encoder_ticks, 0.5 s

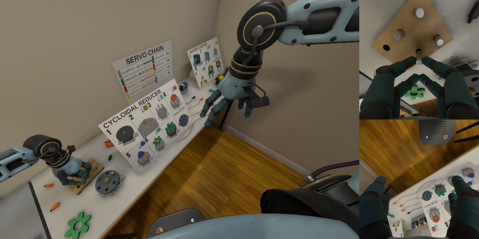R joints -5 134 27 127 -44 77 135, 344 -224 350, 0 0 -100, 0 100 0, 112, tips 19 -66 131, 19 66 131, -19 66 131, -19 -66 131. L joints 77 71 -101 105 -94 76 -52, 390 341 55, -17 -1 -99, 7 -100 0, 8, tips 19 12 131, 19 -12 131, -19 -7 131, -19 7 130. Torso joints 732. Base. Camera 128 -20 628, 63 -17 -76, -26 -96 0
1988,3578,2359,3490,1553,2926,3579,112,19,-66,131,19,66,131,-19,66,131,-19,-66,131,2923,2856,899,3238,977,2915,1455,8,19,12,131,19,-12,131,-19,-7,131,-19,7,130,732,0,0,2048

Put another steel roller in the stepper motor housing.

1987,3579,2360,3489,1553,2926,3579,112,19,-66,131,19,66,131,-19,66,131,-19,-66,131,2971,2808,952,3395,1002,3009,1649,0,19,9,130,19,-7,130,-19,-4,129,-19,4,129,732,0,0,2048
